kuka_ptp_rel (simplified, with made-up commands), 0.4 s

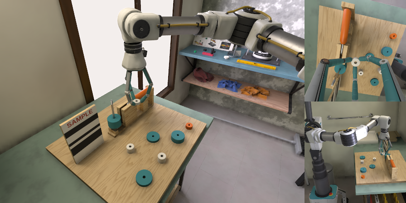R joints 104 36 -93 95 98 -92 -106, 639 -152 166, -1 0 -100, -96 26 1, 25, tips 0 -18 198, 17 9 198, -17 9 198. Torso joints 300. Base. Camera 246 249 554, 50 -65 -57, -79 -62 1

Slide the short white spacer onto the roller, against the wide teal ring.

PTP_REL {A1 1.12, A2 -7.80, A3 1.99, A4 -10.16, A5 1.15, A6 -3.16, A7 -3.33}
GRIP(10.0)
